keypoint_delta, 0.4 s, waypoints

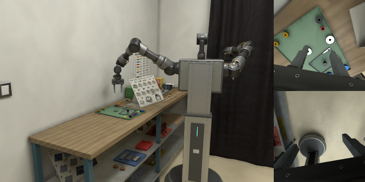R 948 355 2357, 0 100 0, 96 0 -27, 110. L -178 441 2086, 1 100 1, 98 -1 22, 54. Base. Camera 612, 0 20 98, 100 0 0

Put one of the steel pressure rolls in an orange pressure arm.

R500501500 L487591427499501497498500502 B500500500
